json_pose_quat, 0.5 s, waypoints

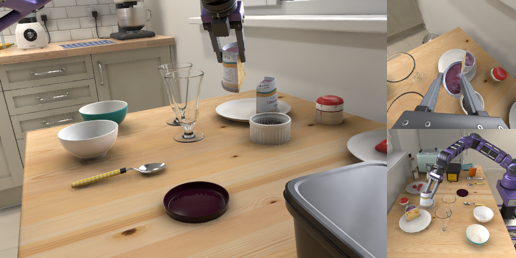R 621 270 173, 40 46 -80, 75 -66 0, 42. Camera 224 -433 293, 36 87 -34, 91 -40 -7
{"arm": {"position": [0.621, 0.270, 0.173], "rotation": [0.132, -0.863, -0.391, -0.290], "gripper": 0.042}}

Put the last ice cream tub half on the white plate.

{"arm": {"position": [0.664, 0.318, 0.098], "rotation": [0.142, -0.851, -0.409, -0.297], "gripper": 0.036}}
